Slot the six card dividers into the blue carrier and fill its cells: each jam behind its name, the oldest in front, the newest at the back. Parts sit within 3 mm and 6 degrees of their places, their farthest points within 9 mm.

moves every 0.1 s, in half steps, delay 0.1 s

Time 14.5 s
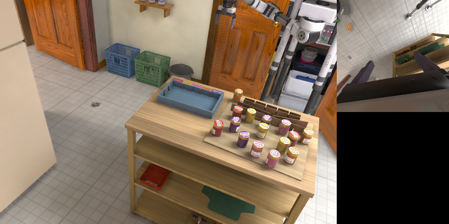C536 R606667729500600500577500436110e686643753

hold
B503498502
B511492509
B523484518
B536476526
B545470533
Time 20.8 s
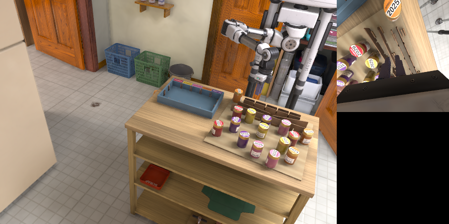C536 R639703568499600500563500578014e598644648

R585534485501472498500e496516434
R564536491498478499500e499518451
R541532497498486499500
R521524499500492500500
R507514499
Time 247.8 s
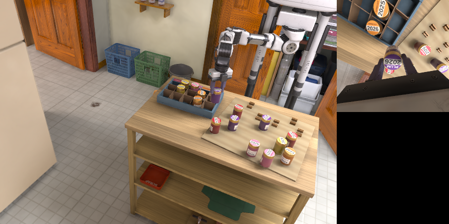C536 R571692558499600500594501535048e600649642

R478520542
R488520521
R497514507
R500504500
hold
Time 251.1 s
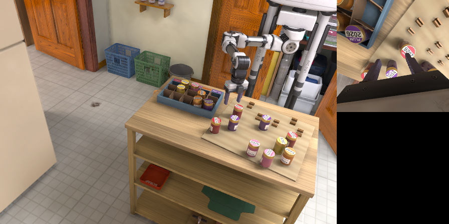C536 R601706550499600500594501535067e600657638

R605496457e507494448
R605498457
R604498459
R599500460
R584506467e515502445
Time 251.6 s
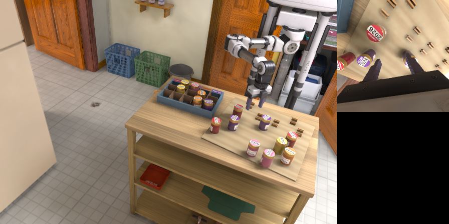C536 R627706539499600500594501535067e603656623

R566514474e513498459
R542518482e509506471
R522518491e503510488
R508510497
hold
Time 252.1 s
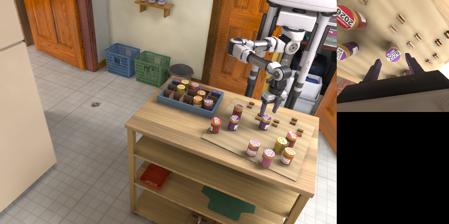C536 R640709534499600500594500535067e605657617

hold
R500500500
hold
R500514500
R500538500
R500550500
R500544500
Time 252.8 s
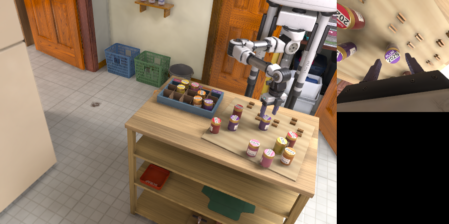C536 R640714534500600500594500535067e605661617

R500526500
hold
hold
R500500500
R500500500500500500460
R500500500500500500460
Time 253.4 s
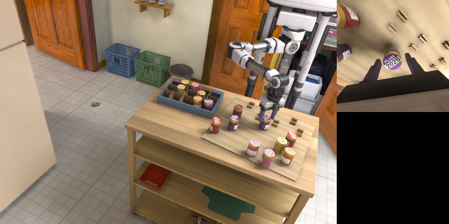C536 R640719534499600500594500535067e605663617

R500500500500500500460
R500500500500500500460
R500500500500500500460
R500500500500500500490
R500492500500500500490
R499478502500500500490e498484504
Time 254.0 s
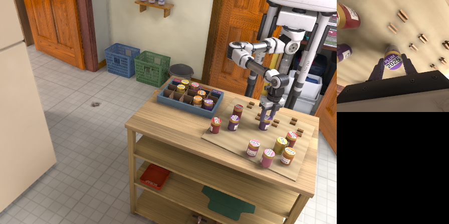C536 R640719534499600500594500535047e605662617

R488454507
R468432520
R449420533
R436420542e485460559
R428428550e486462566
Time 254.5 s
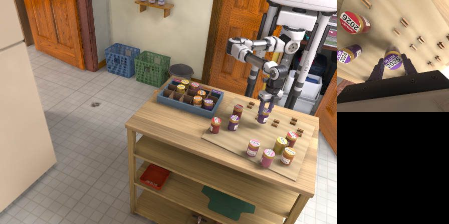C536 R633705539500600500594500535047e602655625

R421438553e489472566
R415456557e490482573
R407476560e492494574
R404488563e493502574
R404492563e497502572
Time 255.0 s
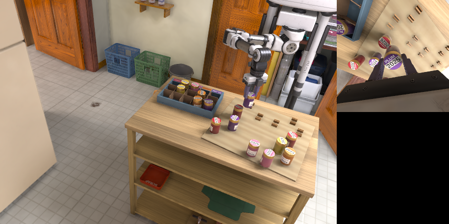C536 R612693553500600500594500535047e600651643

R406494564e500502566
R406494564e504484566
R406494564e507468559
R406492564e508474553
R415500557e505498540
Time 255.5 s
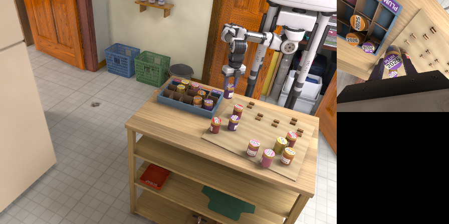C536 R588692569500600500594500535047e601647658

R429508546e503508530
R452518530500500500500e502508519
R474520517
R489518508
hold
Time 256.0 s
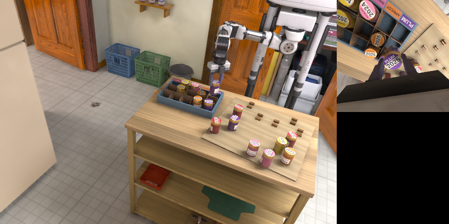C536 R575695578500600500594500535047e601650663

hold
hold
R501522498
R501548498
R503574499
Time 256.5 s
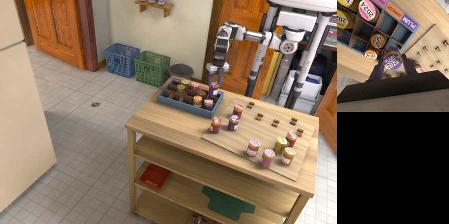C536 R574701578500600500594500535047e601653663

R502580501e498536504
R503574499e496534503
R500558500e499524502
R500538500
R500520500500500500519
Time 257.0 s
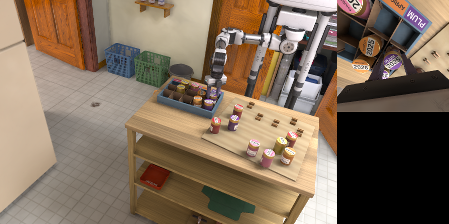C536 R575717578500600500594500535047e601660664

hold
hold
hold
hold
hold
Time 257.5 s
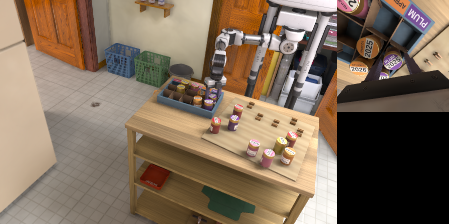C536 R575718578500600500594500535066e601661664

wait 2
R500486500
R501470498
R504452491
R511444477
R524456449e495474460
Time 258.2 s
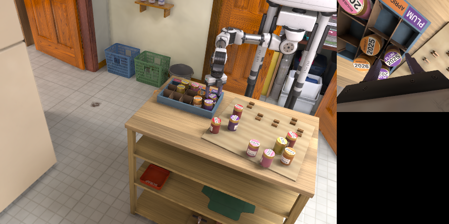C536 R575711577500600500594500535066e600657662

R536476424e493480435
R546492409e494488420
R546498402
R547494401
R549498402
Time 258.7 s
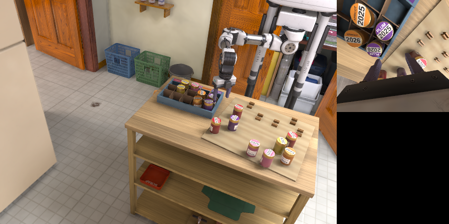C536 R585706556500600501594500535066e600655642

R548498403e511494412
R544500408
R537504422
R529514439
R518520462
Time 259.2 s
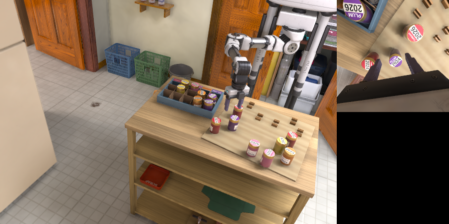C536 R596706534500600501594500535066e603655622

R509518480
R503510495
R501504498
hold
hold
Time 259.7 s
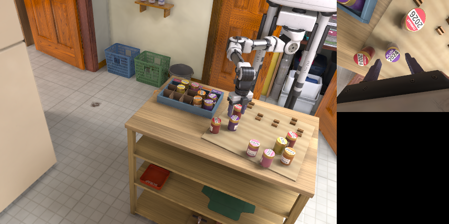C536 R597709530500600500594500535066e604656620

hold
R500524500
R500546500e499516502
R500552500
R500536500
hold
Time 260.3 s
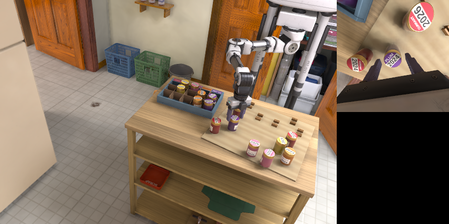C536 R597718530500600500594500535066e603660620

R500506500
hold
R500500500500500500460
R500500500500500500460
R500500500500500500460
R500500500500500500460
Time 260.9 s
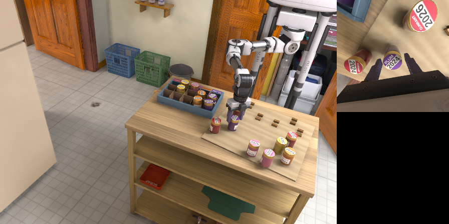C536 R597719530500600500594500535049e603660620

R500500500500500500460
R500500500500500500490
R500492500500500500490
R499478502500500500490
R497454512
R493428528
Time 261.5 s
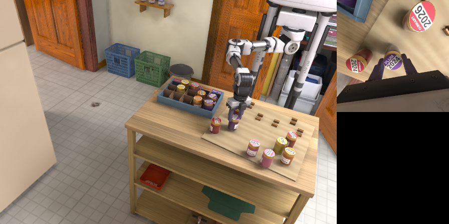C536 R597715531500600500594500535048e603659621

R488410548e490456544
R483408563e490450559
R479422576
R475444590
R472464600
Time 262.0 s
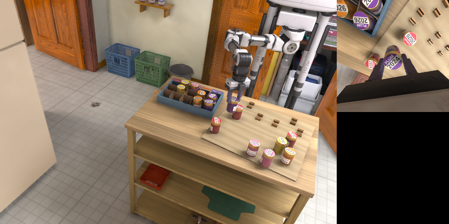C536 R593695547500600500594500535048e601649636

R471480608e496492602
R472488611e501496605
R472492611e507498605
R473494609e512506601
R472492606e517502594
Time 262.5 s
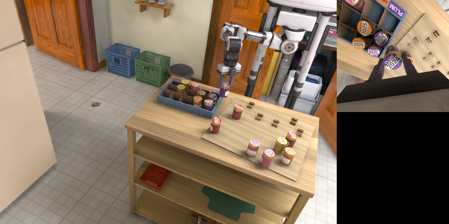C536 R586692575500600500594500535048e601649662

R474498596e520504585
R480508579
R486518553
R491520529
R497516512
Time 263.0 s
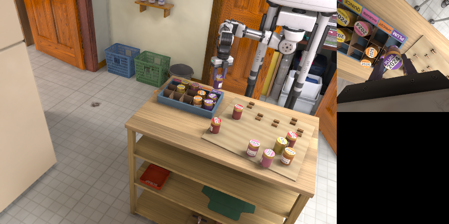C536 R581695592500600500594500535048e605652677

hold
R500502500
hold
hold
R500522500
R500548500
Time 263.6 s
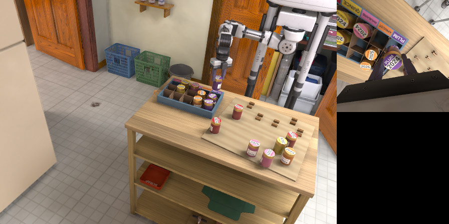C536 R581697592500600500594500535048e605653678

R500572500e500534504
R500578500e501534507
R502574501
R500558500
R502538501
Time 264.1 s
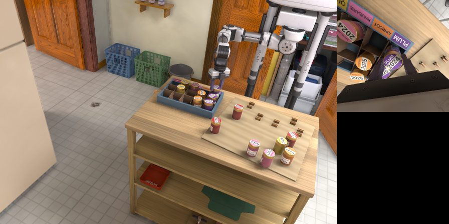C536 R581715592500600500594500535048e605662679

R500518500500500500519
R500506500
hold
hold
hold
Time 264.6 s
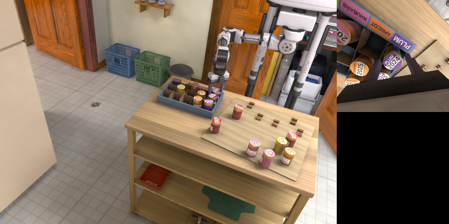C536 R581718592500600500594500535067e605664679

hold
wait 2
R500486500
R503470499
R512454493e497472496
R529452485
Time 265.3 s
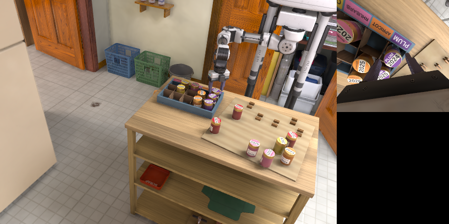C536 R582713592500600500594500535067e605661679

R556466471
R577486459
R592498451e489496464
R596500448500498500500e488492461
R597502449e487496454
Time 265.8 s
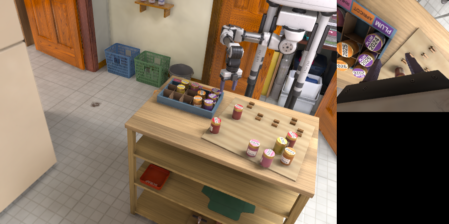C536 R600708582499600500593500536067e602658671

R597502449e486498445
R594504452e487500443
R589506454e489502439
R577504459498498499500e493502441
R563502466e495498449
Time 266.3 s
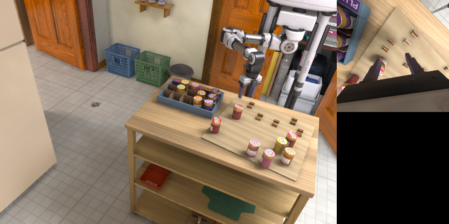C536 R623709570499600500593501536067e600658657

R544500477
R527502486
R512500493
hold
hold
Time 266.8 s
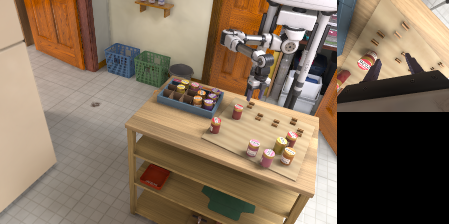C536 R630709567499600500593501537067e599657651

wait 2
B501499500
B508495499
B522487497
B536479495
B544475494
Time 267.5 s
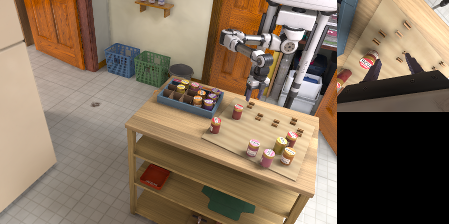C536 R625709564499600499593501536067e592657647

B542476494
B532482496
B517490498
hold
hold
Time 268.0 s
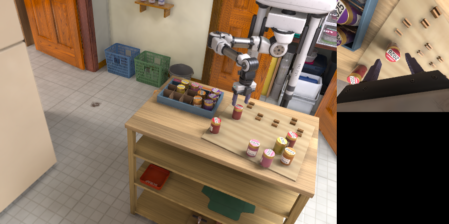C536 R607710554500600500594500535067e578658640

hold
hold
hold
hold
R502524501
